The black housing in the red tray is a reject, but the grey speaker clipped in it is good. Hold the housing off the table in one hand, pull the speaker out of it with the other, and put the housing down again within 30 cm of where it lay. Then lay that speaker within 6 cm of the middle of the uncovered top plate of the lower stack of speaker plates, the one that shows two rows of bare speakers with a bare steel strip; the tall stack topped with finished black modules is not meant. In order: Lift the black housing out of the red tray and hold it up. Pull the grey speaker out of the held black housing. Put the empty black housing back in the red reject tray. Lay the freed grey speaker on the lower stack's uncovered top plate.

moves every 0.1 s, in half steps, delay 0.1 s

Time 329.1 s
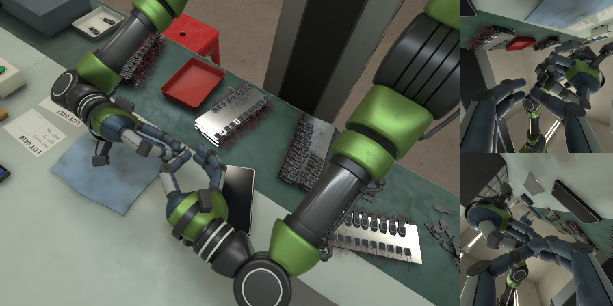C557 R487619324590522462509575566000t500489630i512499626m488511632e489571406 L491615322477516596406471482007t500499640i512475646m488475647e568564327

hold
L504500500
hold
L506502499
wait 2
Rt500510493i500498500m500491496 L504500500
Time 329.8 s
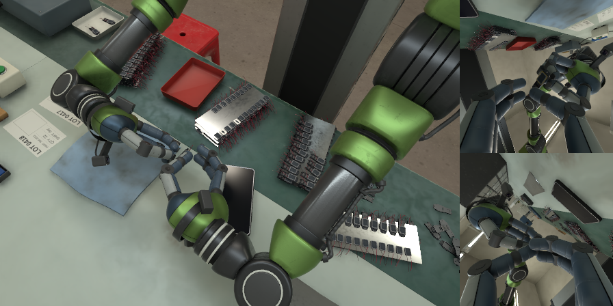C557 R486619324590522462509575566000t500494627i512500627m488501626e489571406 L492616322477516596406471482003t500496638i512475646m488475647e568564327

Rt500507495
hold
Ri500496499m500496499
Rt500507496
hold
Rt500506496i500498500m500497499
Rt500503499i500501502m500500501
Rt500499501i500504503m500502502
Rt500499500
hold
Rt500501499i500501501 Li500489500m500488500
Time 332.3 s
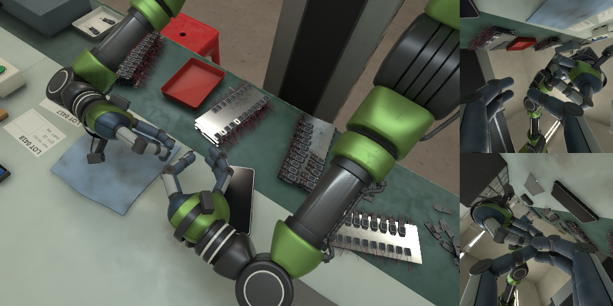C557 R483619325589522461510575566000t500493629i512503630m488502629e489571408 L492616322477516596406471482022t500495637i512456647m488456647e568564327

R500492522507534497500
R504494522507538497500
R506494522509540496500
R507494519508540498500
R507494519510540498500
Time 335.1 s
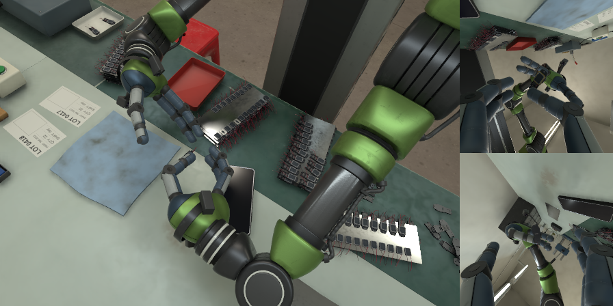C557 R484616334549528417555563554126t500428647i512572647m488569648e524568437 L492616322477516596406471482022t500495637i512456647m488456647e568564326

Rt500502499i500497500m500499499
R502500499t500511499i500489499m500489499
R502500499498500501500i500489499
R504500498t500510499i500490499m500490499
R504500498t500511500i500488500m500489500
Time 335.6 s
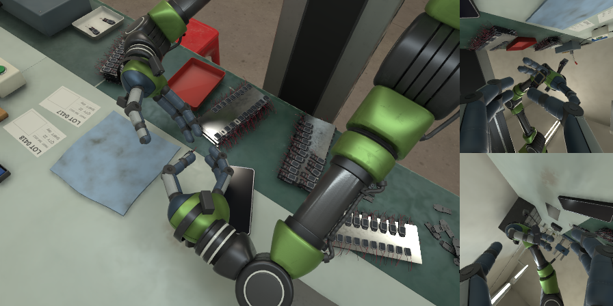C557 R484616334548528417555564554106t500437646i512561646m488561647e524568437 L492616322477516596406471482022t500495637i512456647m488456647e568564326

R504500498t500512500i500487500m500488500
R504500498501500502500t500512500i500488500m500488500
R504500498t500511500i500488500m500488500
R504500498t500512500i500488500m500488500
R504500498498498501500t500512500i500488500m500488500
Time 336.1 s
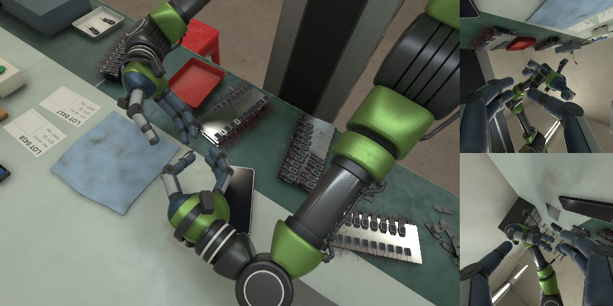C557 R484617333548528417555564554069t500456646i512542646m488543647e524568437 L492616322477516596406471482022t500495637i512456647m488456647e568564326

R504500498t500512500i500488500m500488500
R503500496t500512500i500488500m500488500
R503500496t500512500i500488500m500488500
R503500496501500502500t500503500i500498500m500498500
R505500497t500507498i500495499m500495499
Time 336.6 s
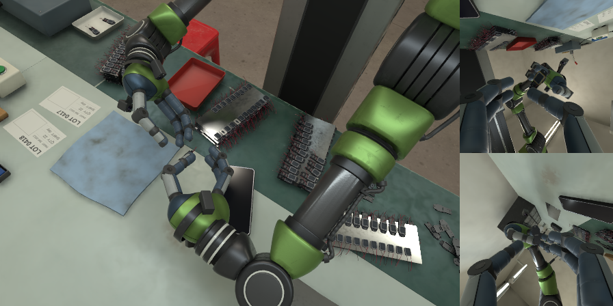C557 R485617332549528417554564554037t500472646i512526647m488527647e523568437 L492616322477516596406471482022t500495637i512456647m488456647e568564326

Rt500502500i500499500m500499500
R505500497t500505499i500496499m500496499
R504500498498498501500t500501500i500498500m500498500
R503500496t500502500
Rt500500501
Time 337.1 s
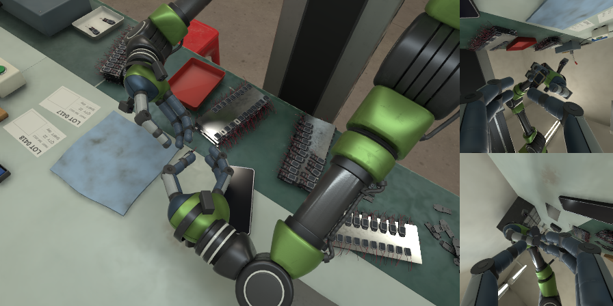C557 R485617332549528418553565554030t500476645i512523646m488524646e522568437 L492616322477516596406471482022t500495637i512456647m488456647e568564326

R503500496t500502500i500499500m500499500
Rt500499500i500500501
R504500498501500502500t500499500
R504500498
R505500497
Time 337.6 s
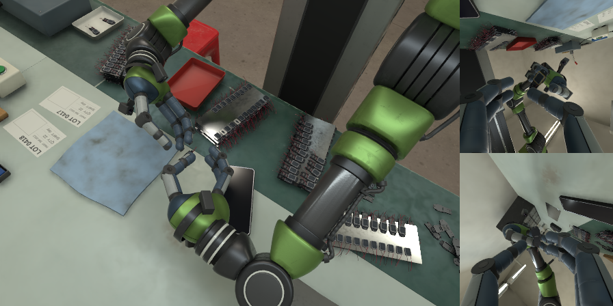C557 R486617331549529418553565554030t500476645i512523647m488523646e522568437 L492616322477516596406471482022t500495637i512456647m488456647e568564326

R505500497498498501500
hold
R503500496
hold
R503500496501500502500
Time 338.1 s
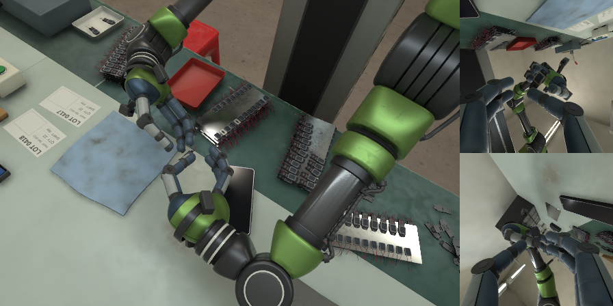C557 R486617330550528418552566554030t500476645i512523647m488523646e521569437 L492616322477516596406471482022t500495637i512456647m488456647e568564326

R504500498
R504500498
R504500498
R504500498498500501500
hold
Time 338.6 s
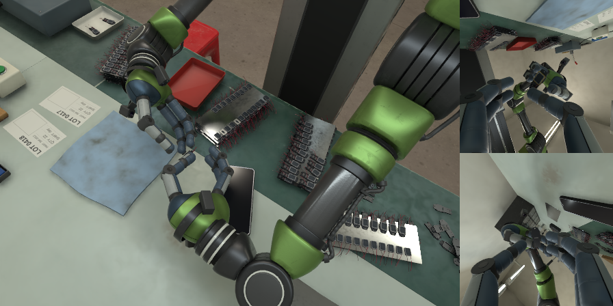C557 R487618330550529418552566555030t500476645i512523647m488523646e520569437 L492616322477516596406471482022t500495637i512456647m488456647e568564326

R503498501
hold
hold
R503500496
R507502492
R511504486
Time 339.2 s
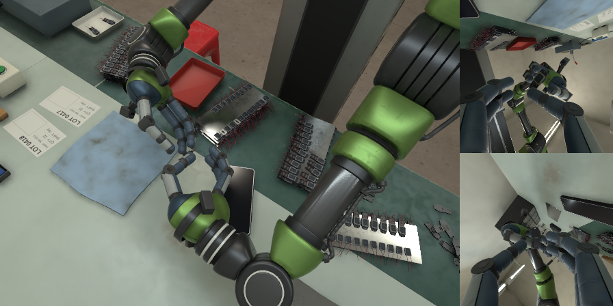C557 R487618329550528418552566554030t500476645i512523647m488523646e520569437 L492616322477516596406471482022t500495637i512456647m488456647e568564326

R512506483
R512506483
R511506486
hold
R505500496
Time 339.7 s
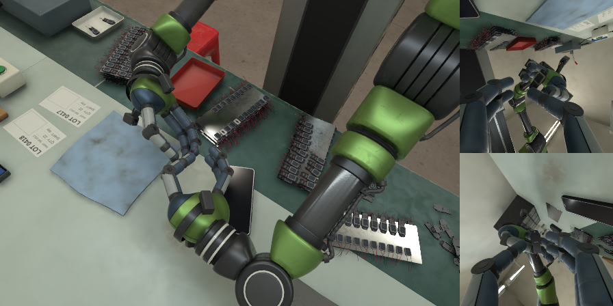C557 R489619326550528418552566554030t500476645i512523647m488523646e518569437 L492616322477516596406471482021t500494637i512456647m488456647e568564326

hold
hold
R503500496500502500500
R503500496502504499500
R504500494502506499500
R505500496502506499500t500499501
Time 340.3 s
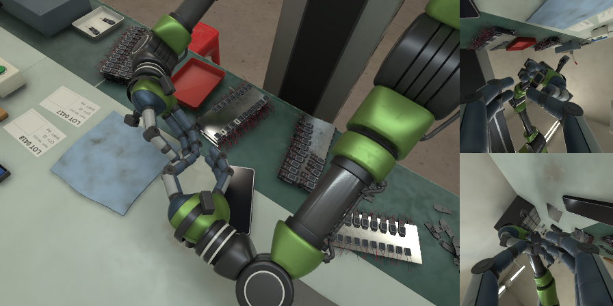C557 R489619325549529417553566554029t500477645i512523647m488523646e517569438 L492616322477516596406471482021t500494636i512456647m488456647e568564326

R506500495502506499500
R506500495502506499500
hold
Rt500498501
hold
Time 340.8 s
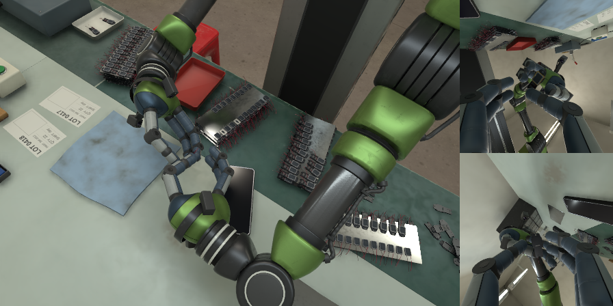C557 R489619324545529416555565552029t500477646i512523647m488523646e517569440 L492615322477516596406471482020t500493636i512456647m488456647e568564326

hold
R502498499t500498500
R500498500
hold
Rt500497500
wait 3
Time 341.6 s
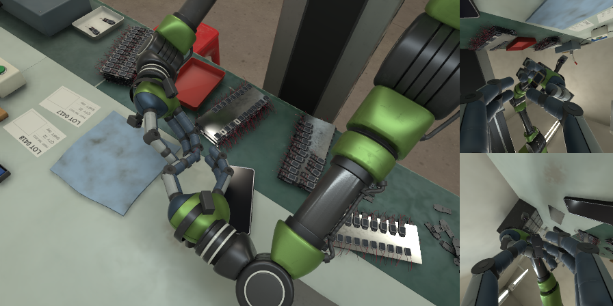C557 R489620324545529416555565552030t500476645i512523647m488523646e517569439 L492616322477516596406471482021t500494636i512456647m488456647e568564326

Rt500504500i500494499m500496500
hold
Rt500504500i500494499m500496500
R503500501t500504500i500495500m500496500
Rt500504500m500496500
Rt500504500i500496500m500496500
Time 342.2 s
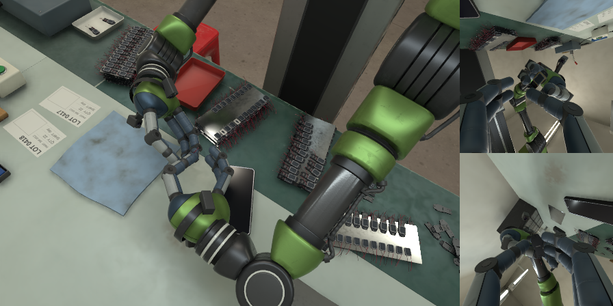C557 R489619324545529416555565552017t500482645i512515646m488517646e517569439 L492616322477516596406471482021t500494636i512456647m488456647e568564326

Rt500504500i500496500m500496500
Rt500504500i500496500m500496500
Rt500501500i500499500m500499500
Rt500503499i500497499m500498499
Rt500506497i500495498m500495498
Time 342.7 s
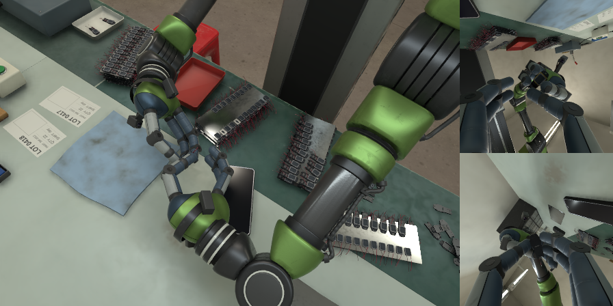C557 R489620324545529416555565552013t500485646i512513647m488515647e517569439 L492616322477516596406471482021t500494637i512456647m488456647e568564326

Rt500507497
Ri500493497m500494498
hold
hold
Rt500510496i500491497m500492497
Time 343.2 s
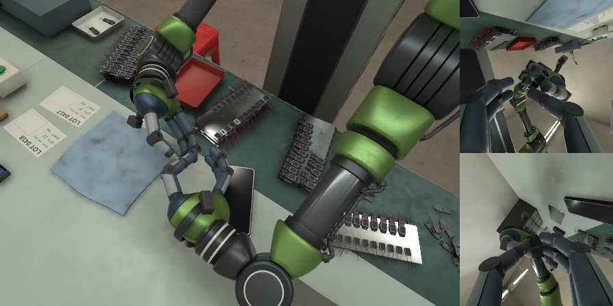C557 R489620324545529416555565552010t500486645i512512646m488514646e517569439 L492616322477516596406471482022t500495637i512456647m488456647e568564326

Rt500515494i500487495m500488496
Rm500489496
Ri500491496m500491496
Ri500492498m500491497
Rt500506498i500493498
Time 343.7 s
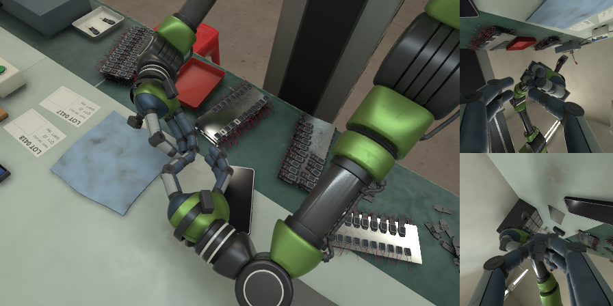C557 R489620324545529416555565552000t500495641i512504644m488507644e517569439 L492616322477516596406471482023t500496638i512456647m488456647e568564327

hold
Rt500507498i500493497
Rt500508497m500492497
Ri500492497
hold
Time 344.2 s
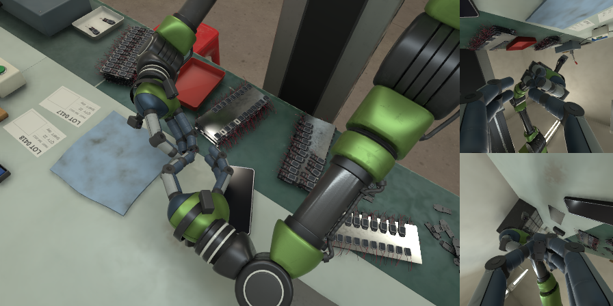C557 R489620324545529416555565552000t500496642i512504644m488506645e517569439 L492616322477516596406471482024t500497638i512456647m488456647e568564326

Rm500491496
Rt500506497i500494497m500493497
Rt500502499i500498499m500498499
Rt500499500i500501500m500501500
Rt500498500i500502500m500502500
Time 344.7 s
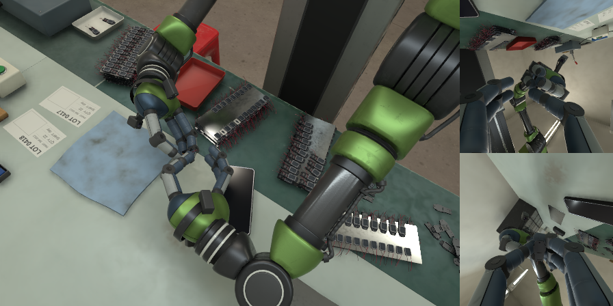C557 R489620324545529416555565552000t500495643i512505645m488506645e517569439 L492616322477516596406471482024t500497638i512456647m488456647e568564326

Rt500497500i500503500m500503500
Rt500496500i500504500m500504500
hold
Ri500502499
hold
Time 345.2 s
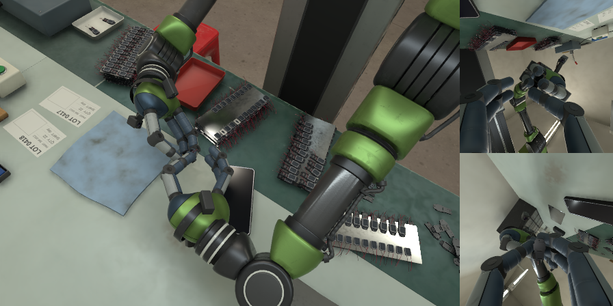C557 R489620324545529416555565552003t500491643i512510645m488511645e517569439 L492616322477516596406471482023t500496638i512456647m488456647e568564326

hold
hold
Rt500501500
Rm500499500
Ri500498500
hold
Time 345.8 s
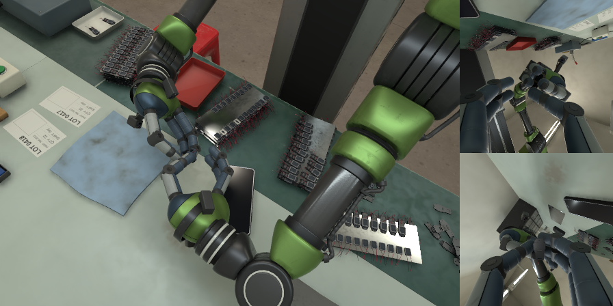C557 R489620324545529416555565552003t500491643i512511645m488511645e517569439 L492616322477516596406471482023t500496638i512456647m488456647e568564326

Ri500498499
Ri500498499
Ri500498499
Ri500498499
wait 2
Rt500494501i500504500m500504500
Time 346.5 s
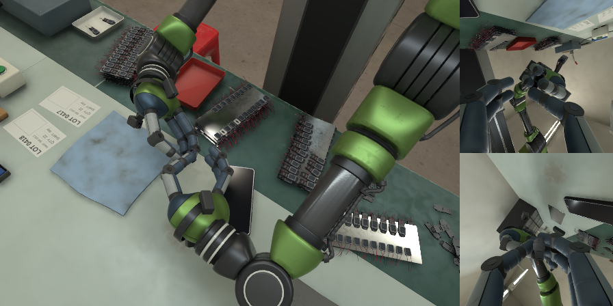C557 R489620324545529416555565552002t500491643i512510645m488511645e517569439 L492616322477516596406471482023t500496638i512456647m488456647e568564326

Rt500493502i500506501m500505501
Rt500493502i500508501m500505501
Rt500495501i500506501m500504501
Rt500497501i500505501
Rt500497501i500502501
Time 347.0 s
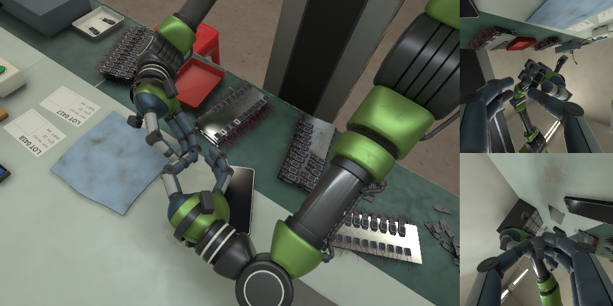C557 R489620324545529416555565552017t500483645i512518646m488516646e517569439 L492616322477516596406471482022t500495637i512456647m488456647e568564326

Ri500500501
Rt500498501i500498500
hold
hold
Rt500494500i500503500m500504500
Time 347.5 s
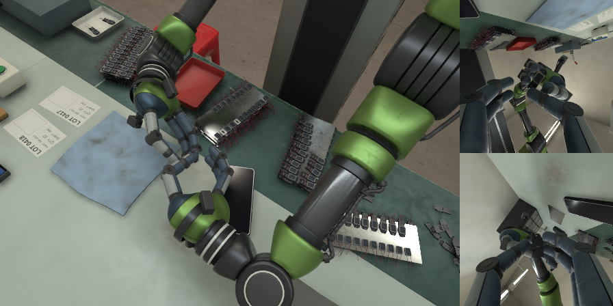C557 R489620324545529416555565552019t500481646i512518647m488517646e517569439 L492616322477516596406471482022t500495637i512456647m488456647e568564326

Rt500493500
Rt500493500i500503500m500504500
hold
hold
hold
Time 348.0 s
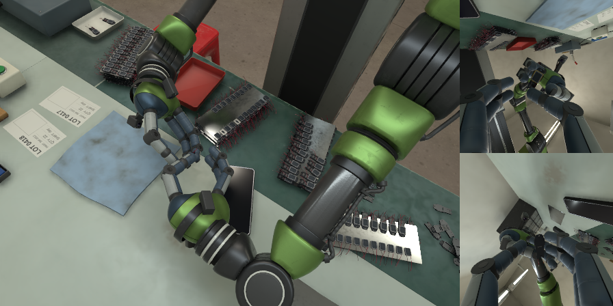C557 R489620324545529416555565552028t500476645i512521647m488522646e517569439 L492616322477516596406471482021t500494637i512456647m488456647e568564326

R500496504
R497494512t500498501
R493492519499500503500t500499501
R490490525
R487490524500498509500t500501500
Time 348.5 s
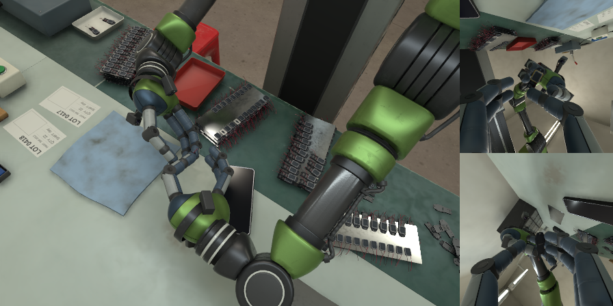C557 R488619326545530416555565552030t500474646i512521647m488522646e519568440 L492616322477516596406471482021t500494637i512456647m488456647e568564326

R489490519500494513500t500502499
R491492513502492519500t500503499
R492494511501490521500
R491494509502490523500t500501500
R491496509502490523500
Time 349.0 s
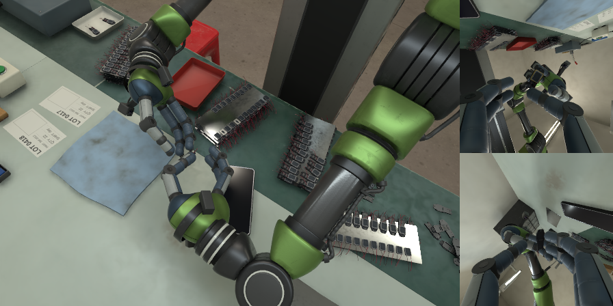C557 R486618329545535418544571555027t500477645i512521647m488522646e521568438 L492616322477516596406471482021t500494637i512456647m488456647e568564326

R493494508502490523500
R493494508502490523500
R494494510502492523500
R493494508501492521500
R496496506501494515500
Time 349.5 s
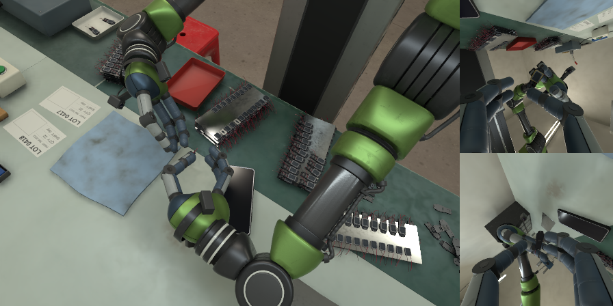C557 R484617330544544421529576558027t500477645i512521647m488522646e522568437 L492616322477516596406471482021t500494637i512456647m488456647e568564326

hold
hold
R501498502
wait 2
Rt500498501i500503501m500502501
Rt500485504i500515504m500515504
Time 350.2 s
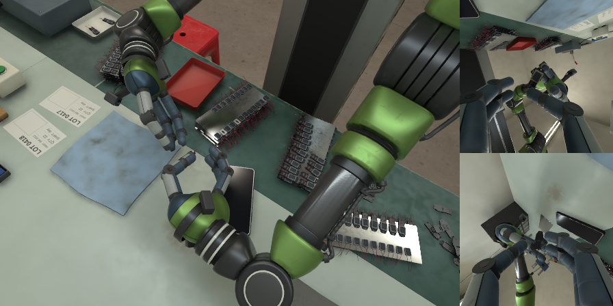C557 R484617331544545422525577559028t500477646i512522647m488522647e522568437 L492616322477516596406471482021t500494637i512456647m488456647e568564326

Rt500466504i500534504m500531504
Rt500456500i500540500m500544500
Rt500467497i500536496m500534497
Rt500479495i500523495m500523495
hold
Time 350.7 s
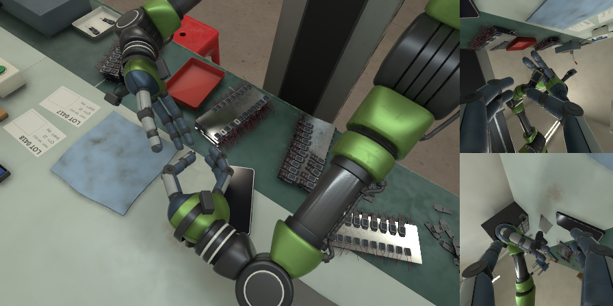C557 R484617331544545422526577559123t500429647i512570648m488569648e522568437 L492616322477516596406471482021t500494637i512456647m488456647e568564326

hold
hold
Rt500509500i500492500m500492500
Rt500512500i500488500m500488500
Rt500511500i500489500m500489500
Rt500511500i500489500m500489500
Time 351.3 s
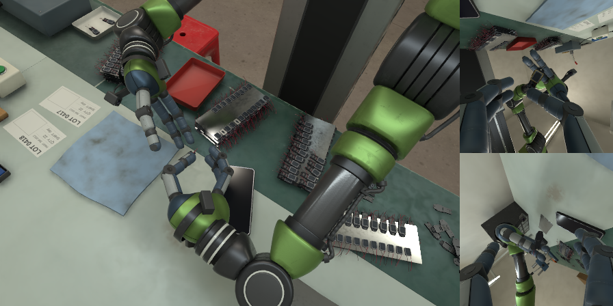C557 R484617331544545422526577559112t500435646i512564647m488564647e522568437 L492616322477516596406471482021t500494637i512456647m488456647e568564326

Rt500511500i500489500m500489500
Rt500511500i500489500m500489500
Rt500511500i500489500m500489500
Rt500511496i500489496m500489496
Rt500511492i500489492m500489492
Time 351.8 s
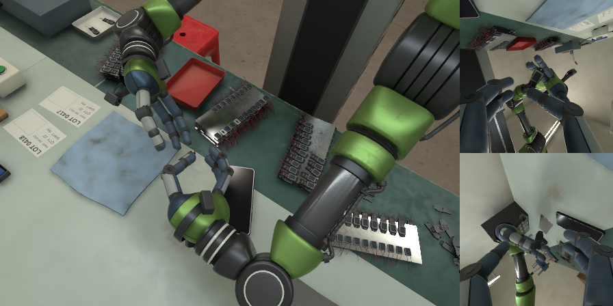C557 R484617331544545422526577559079t500451646i512548647m488547647e522568437 L492616322477516596406471482021t500494637i512456647m488456647e568564326

Rt500513485i500487485m500487485
Rt500512488i500488488m500488488
Rt500511492i500489492m500489492
Rt500510497i500490497m500490497
Ri500493499m500494499
